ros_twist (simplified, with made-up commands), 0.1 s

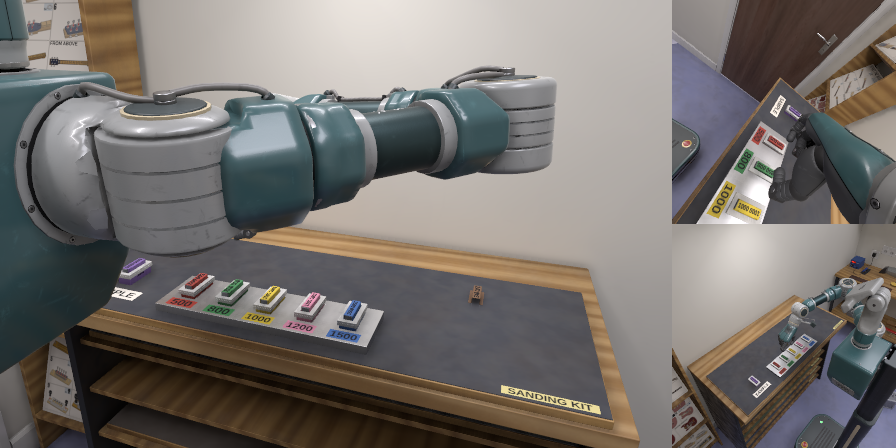R 400 11 146, 0 0 -100, -1 100 0, 27, tips 16 18 107, 16 76 108, 6 43 74, -10 40 66, -22 40 58. Base. Camera -244 -396 456, 89 29 -36, 32 -95 1

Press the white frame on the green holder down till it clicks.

twist: {linear: {x: 0.000, y: 0.000, z: 0.000}, angular: {x: 0.00, y: 0.00, z: 0.00}}
gripper: {position: 0.027}
thumb: {thumb_x: 0.000, thumb_y: 0.000, thumb_z: 0.000}
index: {index_x: 0.000, index_y: 0.000, index_z: 0.000}
middle: {middle_x: 0.000, middle_y: 0.000, middle_z: 0.000}
ring: {ring_x: 0.000, ring_y: 0.000, ring_z: 0.000}
little: {little_x: 0.000, little_y: 0.000, little_z: 0.000}
cmd_vel: {linear: {x: 0.000, y: 0.000}, angular: {z: 0.00}}
